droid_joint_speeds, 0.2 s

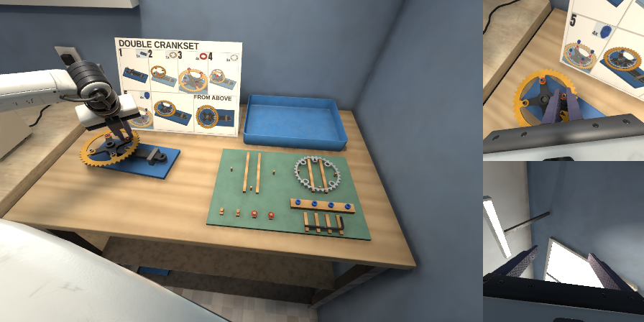R joints 167 -6 146 8 90 57 -124, 385 -15 1883, 63 71 32, 44 2 -90, 128. L joints 100 82 -112 101 -119 71 80, 468 563 925, 28 37 -88, 79 -61 -1, 15. Torso joints 391. Base. Head 22 48. Camera 143 30 1359, 62 26 -74, 38 -92 0

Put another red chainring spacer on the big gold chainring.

[0.00, 0.00, 0.00, 0.00, 0.00, 0.00, 0.00, 0.00, 0.00, 0.01, 0.00, 0.02, -0.02, -0.01, 0.02, 0.77, 0.000, 0.000, 0.000, 0.00, 0.00, 0.00]
